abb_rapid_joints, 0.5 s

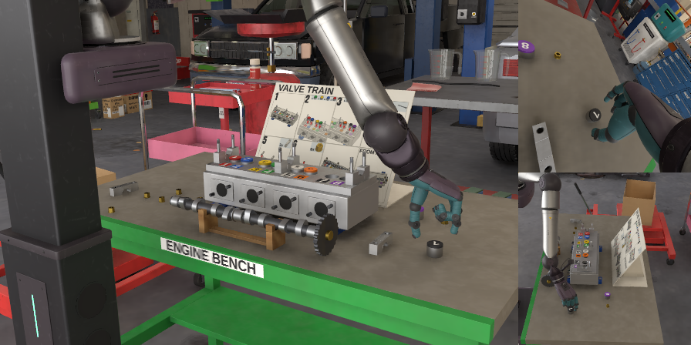R joints 46 85 -22 71 -52 -24 61, 399 -509 56, 0 0 -100, 70 -71 0, 41, tips 15 8 124, 15 85 125, 7 43 75, -10 41 66, -21 39 59. Torso joints 917. Base. Camera -714 -904 499, 78 57 -27, 58 -81 -3
MoveAbsJ [46.4,85.4,-21.9,71.0,-51.9,-24.4,60.6], vmax, fine, tool0;
g_MoveTo 41.2;
Set_thumb [14.8,8.0,124.4];
Set_index [15.2,85.2,125.4];
Set_middle [6.6,43.3,74.6];
Set_ring [-9.6,40.6,65.7];
Set_little [-21.0,38.9,59.5];
Set_torso [916.6];
Set_base [0.0,0.0,0.0];

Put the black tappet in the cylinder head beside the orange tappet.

MoveAbsJ [46.7,88.1,-21.5,68.0,-51.4,-23.8,60.7], vmax, fine, tool0;
g_MoveTo 33.7;
Set_thumb [14.8,13.1,124.4];
Set_index [15.2,80.2,125.4];
Set_middle [6.6,43.3,74.7];
Set_ring [-9.7,40.7,65.9];
Set_little [-21.1,39.5,59.2];
Set_base [-0.1,0.0,0.0];
